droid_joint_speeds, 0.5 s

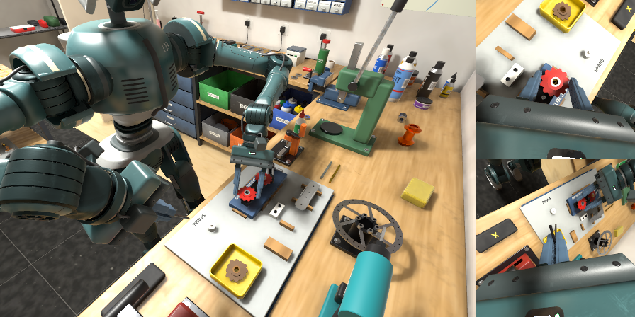R joints 93 71 -82 104 -58 80 -135, 430 -251 209, 1 57 -82, 21 80 56, 3. L joints 79 34 -92 109 -108 49 12, 456 -14 71, 24 -55 -80, -91 -41 1, 51. Torso joints 446. Base. Camera 678 -404 557, -42 65 -64, 82 57 3

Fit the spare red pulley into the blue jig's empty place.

[0.00, 0.00, 0.00, 0.00, 0.00, 0.00, 0.00, 1.00, -0.02, 0.00, -0.01, -0.01, -0.02, -0.02, 0.00, 0.58, 0.000, 0.000, 0.000, 0.000]
